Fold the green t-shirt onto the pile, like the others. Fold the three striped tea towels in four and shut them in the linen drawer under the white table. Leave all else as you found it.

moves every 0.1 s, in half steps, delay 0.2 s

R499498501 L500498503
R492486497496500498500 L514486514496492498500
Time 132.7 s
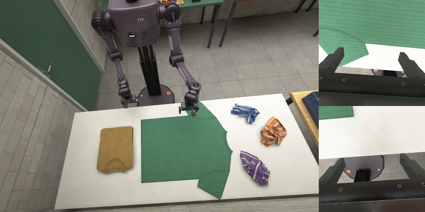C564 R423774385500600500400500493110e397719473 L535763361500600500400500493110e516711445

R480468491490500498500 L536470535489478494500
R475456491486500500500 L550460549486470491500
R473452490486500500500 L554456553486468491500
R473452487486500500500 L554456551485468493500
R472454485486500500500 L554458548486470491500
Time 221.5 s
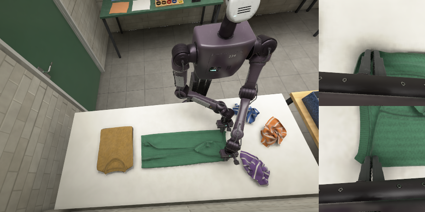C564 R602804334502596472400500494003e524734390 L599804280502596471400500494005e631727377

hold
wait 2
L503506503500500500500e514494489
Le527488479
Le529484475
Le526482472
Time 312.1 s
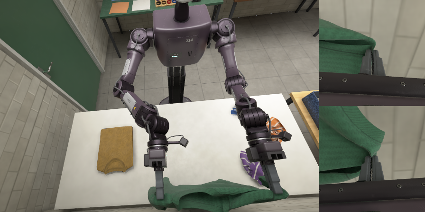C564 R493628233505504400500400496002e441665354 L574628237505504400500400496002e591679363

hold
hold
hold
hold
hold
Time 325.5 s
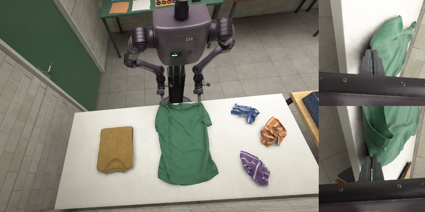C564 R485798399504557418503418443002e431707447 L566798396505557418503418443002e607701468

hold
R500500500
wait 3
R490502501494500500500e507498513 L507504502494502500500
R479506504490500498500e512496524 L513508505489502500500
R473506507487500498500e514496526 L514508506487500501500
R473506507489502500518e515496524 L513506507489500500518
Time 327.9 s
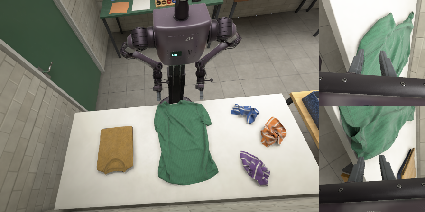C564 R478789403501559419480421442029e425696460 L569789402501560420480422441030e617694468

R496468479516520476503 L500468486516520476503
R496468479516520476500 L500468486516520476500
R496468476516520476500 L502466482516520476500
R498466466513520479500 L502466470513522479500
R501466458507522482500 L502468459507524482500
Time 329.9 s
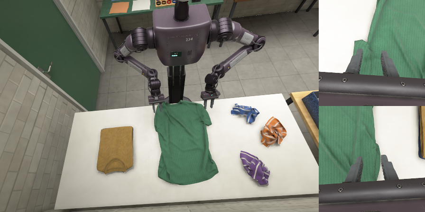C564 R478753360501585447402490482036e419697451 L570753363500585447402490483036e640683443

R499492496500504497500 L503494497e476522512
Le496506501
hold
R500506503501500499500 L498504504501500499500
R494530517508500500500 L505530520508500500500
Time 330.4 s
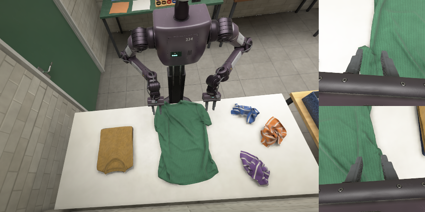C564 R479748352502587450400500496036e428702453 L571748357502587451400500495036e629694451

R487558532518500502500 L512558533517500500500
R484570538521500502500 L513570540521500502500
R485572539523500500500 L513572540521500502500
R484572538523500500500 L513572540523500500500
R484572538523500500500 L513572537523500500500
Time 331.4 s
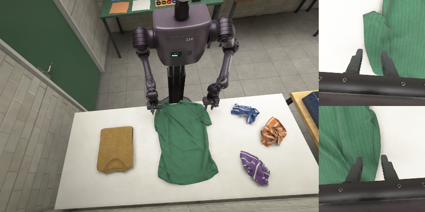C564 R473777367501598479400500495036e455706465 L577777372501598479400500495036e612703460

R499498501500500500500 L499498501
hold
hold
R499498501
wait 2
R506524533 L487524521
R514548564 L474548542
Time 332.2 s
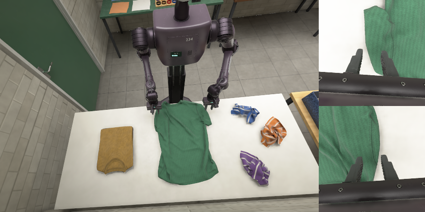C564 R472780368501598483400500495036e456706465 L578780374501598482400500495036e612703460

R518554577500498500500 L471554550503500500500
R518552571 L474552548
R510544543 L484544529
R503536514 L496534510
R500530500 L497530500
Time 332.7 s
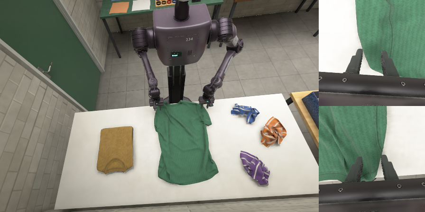C564 R475791383501598483400500495036e450700471 L572792383501599484400500495036e619700457

R499530499 L497530500
R500530500 L500528500
R501526501 L500526503
R500516503 L500516503
L499504501
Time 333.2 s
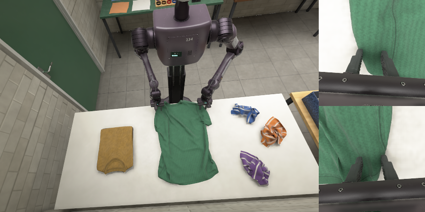C564 R476801384501598483400500495036e452702469 L571801384501599484400500495036e618701455

hold
hold
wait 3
L498500504
hold
L499498501
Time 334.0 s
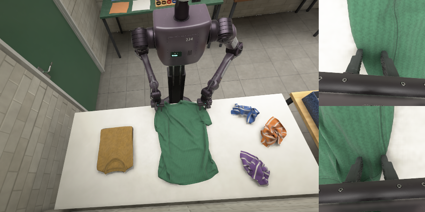C564 R476803385501598483400500495036e452703468 L571803384501599483400500495036e618702454

hold
hold
hold
R499502501 L499502501
R499504501 L499504501
R500504500 L500504500
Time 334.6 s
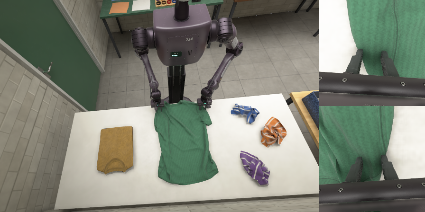C564 R476803385501598483400500495036e452703468 L571803384501599483400500495036e618702454

R500504500 L500502500
L500502500
R499502501
R499504501 L499500501
L499502501
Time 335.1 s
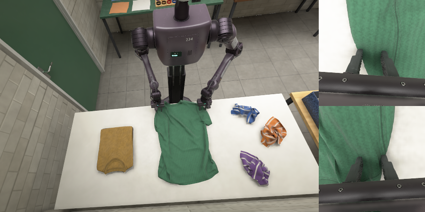C564 R476804385501598483400500495036e452703468 L571804384501599484400500495036e618702454

hold
R499504501500500500492 L499500501500500500492
L499502501
hold
hold
R499506501 L500504500
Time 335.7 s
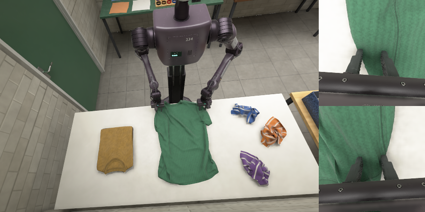C564 R476804385501598482400500495032e453703468 L571804384500599483400500495036e617702454

hold
R499504501501500501492 L501502501499500499492
hold
hold
hold
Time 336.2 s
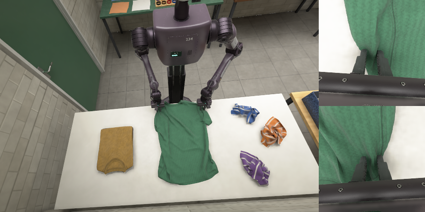C564 R476804385501598483400500495021e453703468 L571804384500599483400500495020e618702454

L500504500
hold
hold
hold
hold
hold
hold
L501502501
hold
L500504500
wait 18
R496506501
hold
R497504503500500500497
R497504503500500500490
R497504500500500500490
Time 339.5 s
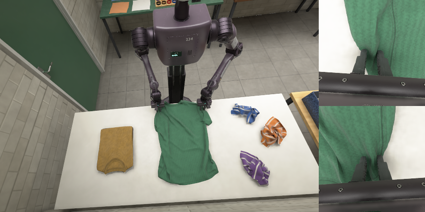C564 R476804385501599483400500494021e453703467 L571804384501598483400500495020e618702454

R497506503500502500490 L501504501
R497506503500502503506
R497504503501500501500
hold
hold
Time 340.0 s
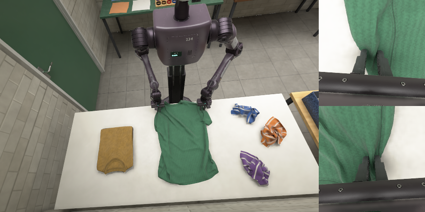C564 R476804384501598482400500495011e453703468 L571804384500598483400500495020e618702454

hold
R500506503
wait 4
R500504503
hold
R499506501500500500492 L501504501501500499492
hold
L500504500500500500500
hold
L501504501500500500497
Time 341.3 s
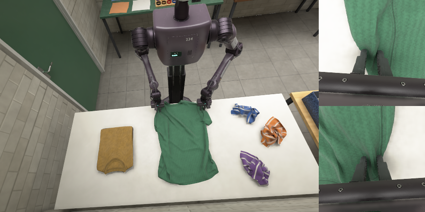C564 R476804384501598482400501495014e453703468 L571804384501599483400500495020e618702454

hold
hold
hold
R497506503501500501495 L501504501501500499496
hold
L501506501501500499497
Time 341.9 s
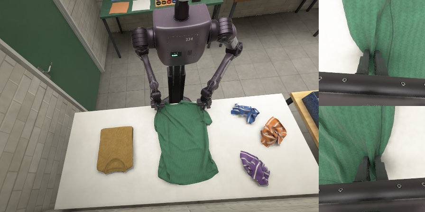C564 R476804384501598482400501495012e453703468 L571804384500598483400499495010e618702454

hold
R497506503500500500497
hold
hold
hold
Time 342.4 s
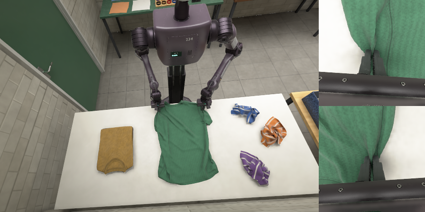C564 R476804384501598482400501495005e453703468 L571804384500599483400500496005e617703454

R486478500496500501500 L487498504499498499500
R476450498490500501500 L473492504
R472436497486500500500 L465488504496500498500
R472434497486502500500 L465484504
R473434495486502500500 L466484505497500500500
R473436495486500500500 L466484502497500500500
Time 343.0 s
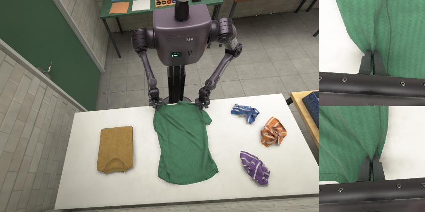C564 R472795384501597476400500495005e450698473 L566803385501598482400500495005e617703453

R473436495486500500500 L467486501497500500500
R473436495486500500500 L463488502497498500500
R468436492486500500500 L452492502
R463440488486500500500 L441496499
R465452489486500500500 L446498496
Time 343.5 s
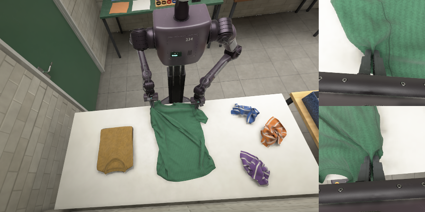C564 R465777382501593464400500495005e445687482 L556799385501598479400500495005e616705451

R472462491489502500500 L458500496
R478466491492502500500e549490519 L463500499
R475460491489500500500e613502522 L459500501
R468448492486500500500e610500516 L449500499
R463442491486500500500e572498506 L438500499
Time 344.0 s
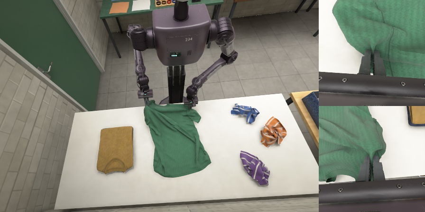C564 R456764379502588453400500496005e447679487 L542798385501598479400500495005e609710444

R458440488486500500500e540500501 L432500496
R462452489487502498500e523502500 L444498496
R482476495e510502499 L472498499
R497494500497500500500
hold
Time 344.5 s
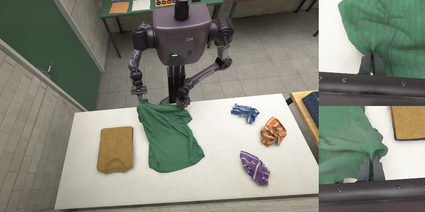C564 R446749376502582442400500496005e466679489 L527798384501598479400500495005e599716436

hold
hold
L500500500
R501500501
L503500500
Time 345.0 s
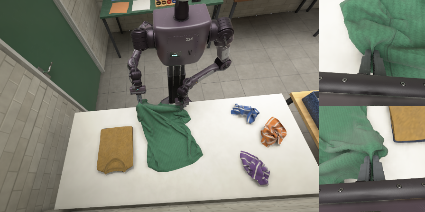C564 R446748376502581441400499496005e466679489 L526798384501598479400500495005e599716436

hold
hold
hold
hold
hold
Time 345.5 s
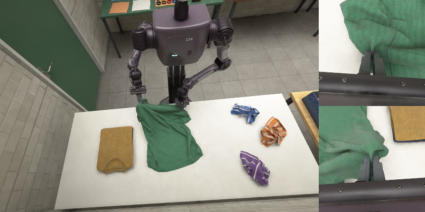C564 R446748376502581441400500496005e467678489 L526798384501598479400500495005e599716436

L500500500
hold
hold
L501500501
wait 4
R500498500 L501500499
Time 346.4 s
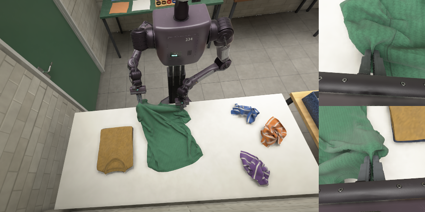C564 R446749376502581441400500496005e467678489 L526798384501598479400500495005e599716436

R502498496 L502500496 B498500500
R502500490 L500500492 B496500500
R500500489 L502500490 B493500500
R502498487 L502498487 B491500500
R502498484 L502498482 B490500500
R502498479 L503498477 B488500500
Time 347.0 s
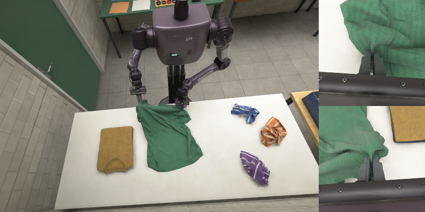C564 R446749376502581442400500496005e465681490 L526799383501598479400500495005e598716437

R502498473 L502500473 B487500500
R502496473 L502500473 B486500500
R502498473 L502498470 B485500500
R503498472 L502498470 B485500500
R503498472 L503500472 B485500500
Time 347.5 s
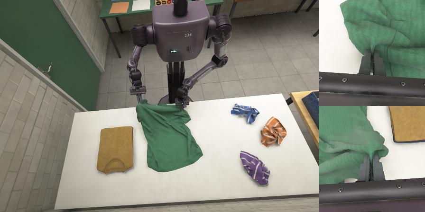C564 R446749376502581442400499496005e461688492 L526798383501598479400500495005e595717443

R502498473 L503500472 B485500500
R503498475 L502498473 B486500500
R503498477 L503500477 B487500500
R502498479 L502500479 B488500500
R502498482 L502498482 B490500500
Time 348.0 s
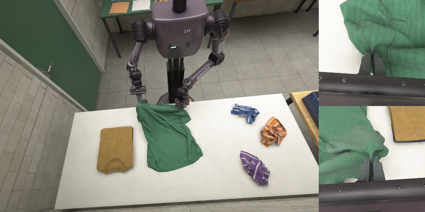C564 R446749376502581441400500496005e457695494 L526798383501598479400500495005e591718450

R503498486 L503498486 B492500500
R503498489 L503500489 B494500500
R502498493 L502500493 B496500500
hold
hold
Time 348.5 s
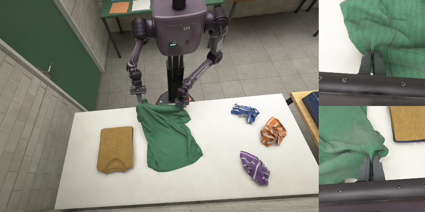C564 R446749376502581442400500496005e454699495 L526799384501598479400500495005e588718454

hold
R528516506506500500500 L538498502
R558534511508500500500 L575496506
R568538513510500502500 L592498509
R568538516511500500500 L590498510
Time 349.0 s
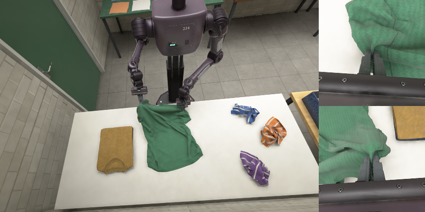C564 R450752376503583444400500495005e455700495 L531798383502598479400500495005e590718455

R566540514511500500500 L586498506500502500500
R562542513511500500500 L582498505
R556546512513502499500 L576502504
R555550511514502500500 L569508506
R556552512516500502500 L568510504
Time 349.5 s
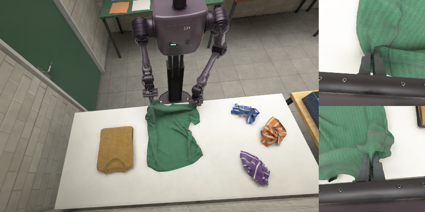C564 R468763380502589454400500495005e453700494 L555798385501598479400500496005e598714469

R553550512516500502500 L568510504
R553548512514500500500 L568510504
R558548511514500500500 L562510504e511492509
R559538510511500506500 L538506505
R561526508507500513500
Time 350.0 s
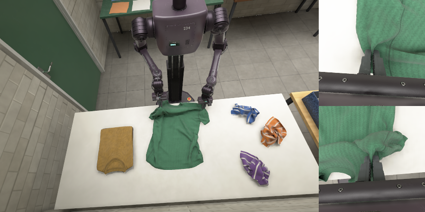C564 R484778383501594467400500495005e448708483 L574801386501598479400500496005e599711476

R558522508505502514500
R555522508505502514500
R556520510507500516500
R558522511507500516500
R559534510505502517500
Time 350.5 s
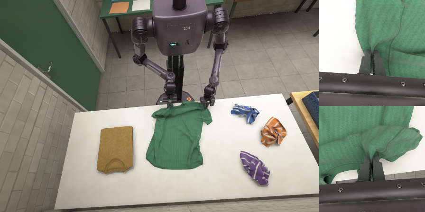C564 R499785384491596472401489496005e447716459 L577801386501598479400500496005e601711476

R558548508504502521500
R555552508502502523500
R551546507502500520517
R531526506503500511500
hold
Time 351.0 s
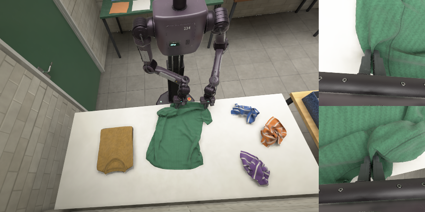C564 R515796386472593476404471496005e467719440 L577801386501598479400500496005e601711476

hold
R491496503500500497507 L496494501
R487470501499500490500e456506495 L492472500
R480442500498498483507e418504484 L486450500
R476430501496498479500e401498481 L482438501
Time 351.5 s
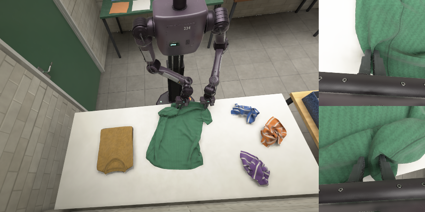C564 R518798387469592477406467496029e473718438 L577800386501598479400500496005e601711476

R472432499498498477500e403494491 L480440502
R458450499499500482500e413492519 L475460499500500494500
R446468496499500487500e434492547 L473480501499500490500
R463484496 L484492501
R489494500499500499500
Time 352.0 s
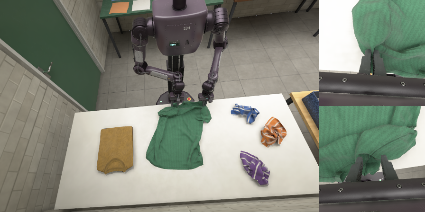C564 R511783386486596475401484495036e449718437 L572787386502598479400501496004e600710479

hold
hold
hold
hold
R497498503 L497498503
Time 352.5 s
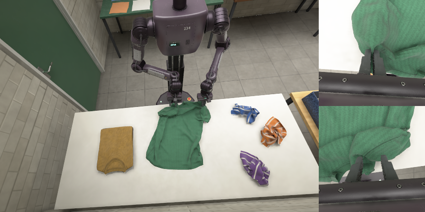C564 R507781386488596474401487495036e444717442 L570787386505598479400504496004e603709477

R496498504 L496498504
hold
L499498501
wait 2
R472488499500500494500 L486494500499500493500
R445478495499500490500 L472488499497500489500
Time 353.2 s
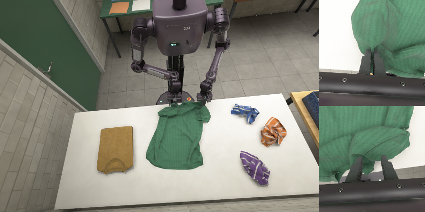C564 R506781386488596474401487495036e444717442 L570786386505598479400504496004e604709477

R434474494497500489500 L467486501497500489500
R434474494496500487500 L466488502499500490500
R434474494497500489500 L467488501499500490500
R435474493497500491500 L467492501499500487500
R442476489496500496500 L456508500502498484500
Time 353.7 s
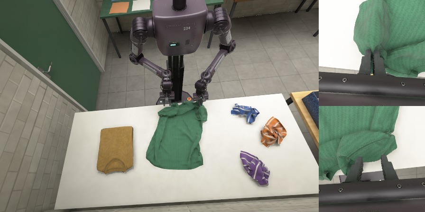C564 R495776384496596474400494495036e441713464 L564784386512597477401511496004e612709466

R449478488496500498500 L446526499505498485500
R452478485494500500500 L438532499506500483500
R456480489494502500500 L438532499506500483500
R472486497 L453532500503500486500
L469536502502500490500
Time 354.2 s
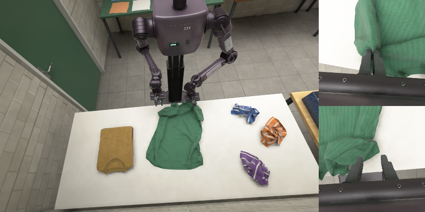C564 R479770382502596471400500495036e453708483 L552787385525594479403525495004e608712444

L479538501500500492500
L482536501499500493518
L487520501499500496500
L494506503
hold
